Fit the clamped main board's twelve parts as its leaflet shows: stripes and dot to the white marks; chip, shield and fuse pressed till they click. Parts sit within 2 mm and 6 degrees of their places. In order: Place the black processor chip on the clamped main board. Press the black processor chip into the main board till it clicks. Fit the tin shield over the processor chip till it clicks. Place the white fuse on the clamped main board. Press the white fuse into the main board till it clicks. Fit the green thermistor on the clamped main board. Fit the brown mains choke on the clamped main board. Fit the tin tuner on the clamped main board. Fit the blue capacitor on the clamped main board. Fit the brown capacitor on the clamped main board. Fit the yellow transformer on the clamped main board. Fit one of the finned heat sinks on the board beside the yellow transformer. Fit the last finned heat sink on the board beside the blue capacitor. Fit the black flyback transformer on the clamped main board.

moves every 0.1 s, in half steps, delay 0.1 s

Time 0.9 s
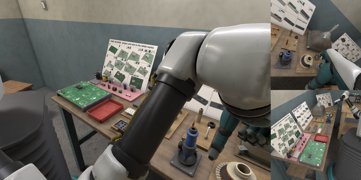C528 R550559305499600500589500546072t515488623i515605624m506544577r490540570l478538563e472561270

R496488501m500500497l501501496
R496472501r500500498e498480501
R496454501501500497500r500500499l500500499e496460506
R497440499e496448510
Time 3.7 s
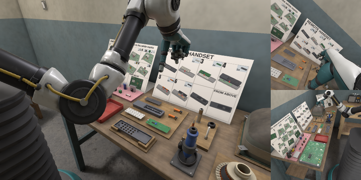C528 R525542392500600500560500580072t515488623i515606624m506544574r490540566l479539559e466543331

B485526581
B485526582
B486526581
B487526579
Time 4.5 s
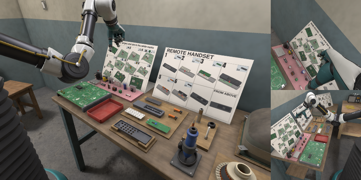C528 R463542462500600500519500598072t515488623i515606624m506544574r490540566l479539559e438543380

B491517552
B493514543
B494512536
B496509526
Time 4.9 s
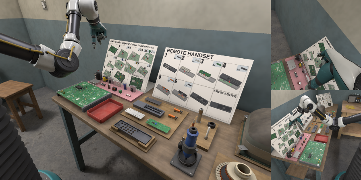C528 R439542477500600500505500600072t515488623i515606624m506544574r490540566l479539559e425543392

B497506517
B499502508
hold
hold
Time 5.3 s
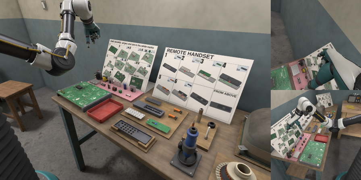C528 R433542480500600500502500600072t515488623i515606624m506544574r490540566l479539559e422543395

hold
hold
R499508496501494497500t500503501i500497501
R502526495503486497500t500512502i500489502
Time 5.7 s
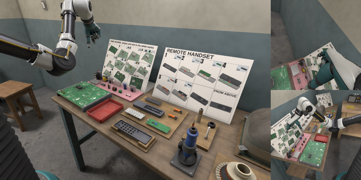C528 R433543480500600500500500600071t515488623i515605624m506544574r490540566l479539559e422543394

R509548490502476495500t500511501i500489501
R510562487503468492500t500512500i500487500
R512572487504464490500t500509500i500489500
R510574487504462490500t500511500i500488500
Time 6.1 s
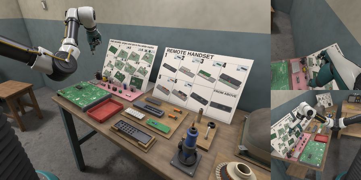C528 R436555478505600503480499598047t515504625i515588625m506544574r490540566l479539559e427546385

R510574487505462491500t500512500i500488500
R510574487505462491500t500510500i500495500
R512576487505462491500t500502500i500496500
R510576487504462490500t500502500
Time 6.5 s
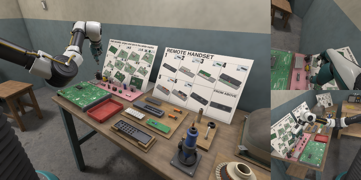C528 R439571476510599508454498589030t515515625i515578625m506544574r490540566l479539559e429547378

R511574489504462490500t500502500
R509574490505462491500t500503499i500495499
R507574491505462491500t501511498i501488498m500500497r500500498l500501498
R504572490505464491500t500501500i500501500m500500499r499500500l501500500
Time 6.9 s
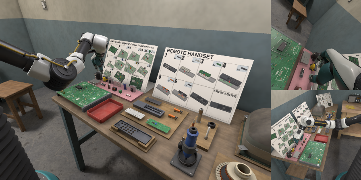C528 R441587475513598514432498574022t516520624i516571625m506544573r490540565l479539559e428550377

R503556492503472492500i499505501m500500501r500500501l500500501
R502538495502480495500
R499518498502490495500
R497504499501496497500
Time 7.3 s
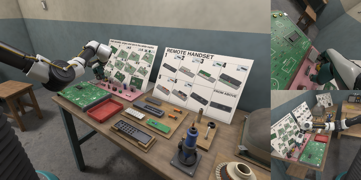C528 R442597474515597519422500562026t515518624i515576626m506544574r490540566l479539560e425551379

R497496497
hold
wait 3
R497492499
R497492497
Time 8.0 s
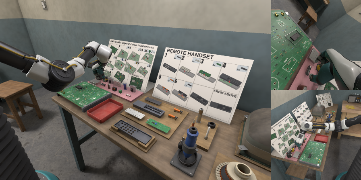C528 R442597474515597519422500562026t515518624i515576626m506544574r490540566l479539560e425552379

hold
hold
hold
R499498496510500492500
R498502494519500484500
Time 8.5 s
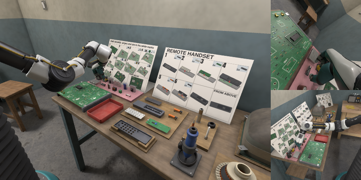C528 R442596474515597519422500562026t515518624i515576626m506544574r490540566l479539560e426552377

R496506491525502482500
R494508491525500482500
R498514494518500486500
R500520500510500492500
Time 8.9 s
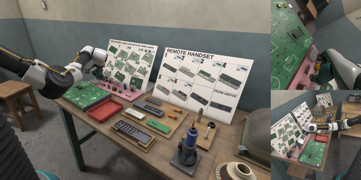C528 R442598473527590534422500562026t515518624i515576626m506544574r490540566l479539560e427555366

R504528505
R505532507
R503526507
R501516504
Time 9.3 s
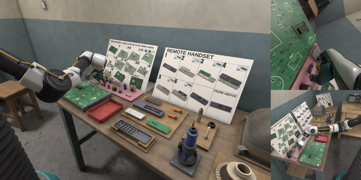C528 R443605474529589536422500563026t515518624i515576626m506544574r490540566l479539560e424557369

hold
hold
hold
R499498498t500506500i500495500
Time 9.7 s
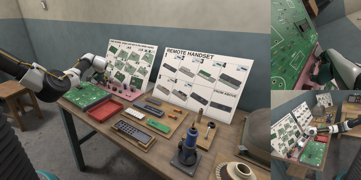C528 R444606475529588536422500563026t515518624i515576626m506544574r490540566l479539560e424557369

R499500498
Rt500506500i500494500
Rt500502499i500497499
Rt500509498i501490498m500500498r500500498l500500498
Rt501515496i502484496m500500497r500500497l501500497
Rt501518496i502483496m500500497r500500497
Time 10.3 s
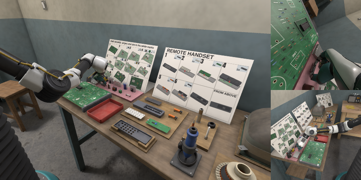C528 R444607475529588536422500563020t515523624i515571625m506544573r490540565l478539559e423557369

R497494499i502483496m500500497r500500497l501501497
R497486499t502517496m500500497r500500497
R492474497m500500497r500500497l500500498
R473466487m500500497r500500497l500500498
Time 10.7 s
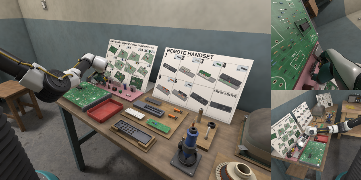C528 R443605475529588536422500563019t515523624i515571625m506544569r490540561l479540555e424557369

R449464475
R423468464m500500497r500501497l500501498
R406472458
R399478456t501517496m500500497l500501498
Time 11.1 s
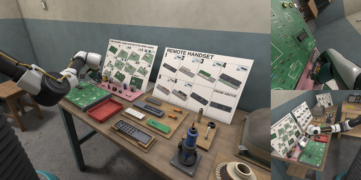C528 R432599469529588536422500563019t515523624i515571625m506544565r490541558l479541553e425559359

R401482456m500501498r499501499
R409490461
R424498466
R451508479r500501499
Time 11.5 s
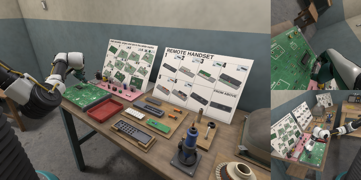C528 R413597461529588537422500563019t515523624i515571625m506545563r490542557l478541551e417565351

R474514489
hold
R497502499
hold
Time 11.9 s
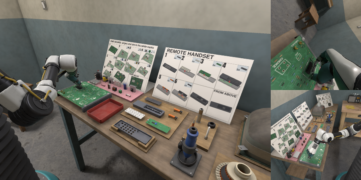C528 R409599459529588536422500563019t515523624i515571625m506545563r490542556l478541551e414568350

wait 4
R498498501
hold
hold
hold
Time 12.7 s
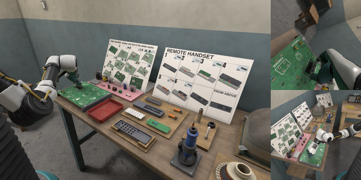C528 R409599459529588536422500563019t515523624i515571625m506545563r490542556l478541551e414568350

R498502501502498499500
R498506501504496499500
R499510498
R499508498
R497506499
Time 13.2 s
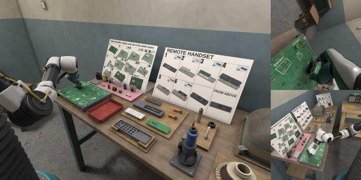C528 R409601459529588538421499561019t515523624i515571625m506545563r490542556l478541551e413568349

R497504499
R497502499
R498502501
hold
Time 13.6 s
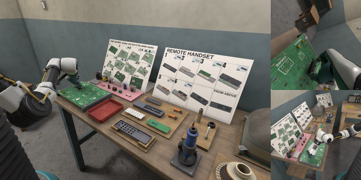C528 R409602459529588538421499561019t515523624i515571625m506545563r490542556l478541551e412568349

hold
R498498501t501513497i502488497
Rt500504499i500496499
R498496501t500499500i500501500
Rt500497500i500503500
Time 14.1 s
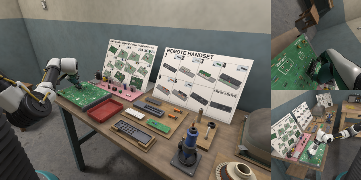C528 R409602459529588538421499561021t515522624i515571625m506545563r490542556l478541551e412568349

R498492501t500497500i500504500
R499486498
R501482497t500498500i500501500m500500501r500500501
R504482494m500499505r500498503l501498503
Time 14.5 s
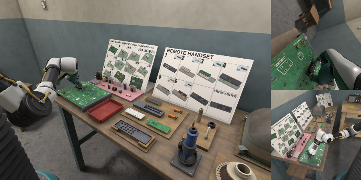C528 R409601459529588538421499561026t515519624i515575625m506545563r490542556l478541551e414567349

R512486487499500503500m500498507r500498506l500498505
R520488479m500499507r500499504
R522494479i500501500m500500505r500500502
R519500482m500501504r500500502l501500502
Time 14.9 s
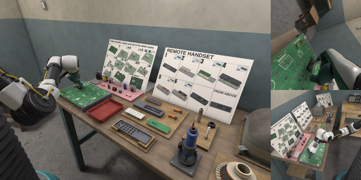C528 R412599456528588538421499561026t515518624i515575625m506543571r490540561l478539556e422562345

R511506489
R503508497r500500502l500500502
R499512498r500500502l500500502
R497510499r500500502
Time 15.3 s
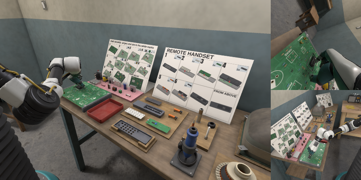C528 R414600454528588538421499561027t515518624i515576625m506544574r490540564l478539558e423560344

R499508498r500500502
R500508500497500499500
Ri502501501
hold
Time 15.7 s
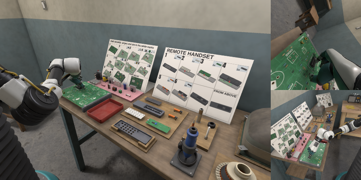C528 R414601454528588539421498561026t515518624i514575625m506544574r490540566l479539559e423560344

hold
R500492500497500499500t500488500i502515501
R500478506500500500500t500482500i503525500
R508468531502500499500i502524499
R519468559501500497500i499507499
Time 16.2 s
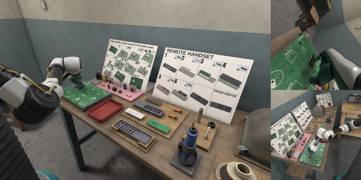C528 R415598455527588539421498561050t515504624i517594626m506544574r490540566l479539559e425559346

R529478583500502496500i498497500
R534486596i499495500
R533494599501502497500
R531500589i500499500
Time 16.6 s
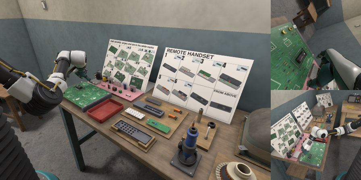C528 R421595473529587539421499562054t515500624i515594625m506544574r490540566l479539559e417564366

R521510563501500497500
R513512533
R504508511
R501500502501500497500
